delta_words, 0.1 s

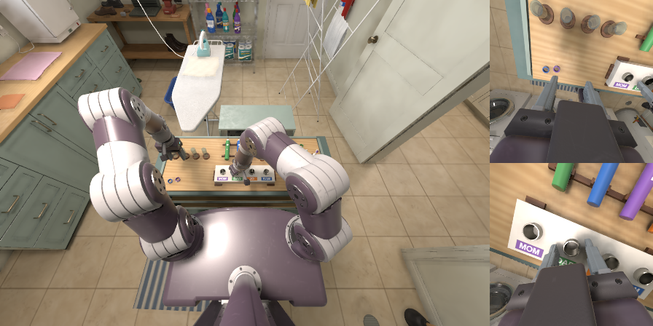R -40 797 402, -15 96 23, 84 0 54, 52. L -326 672 417, 0 100 0, 100 0 0, 52. Base. Head 0 60. Camera 862, 0 87 50, 100 0 0

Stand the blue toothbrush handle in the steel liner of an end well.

R right 1 up 14 away 2 tipaway 0 L right 0 B500500500
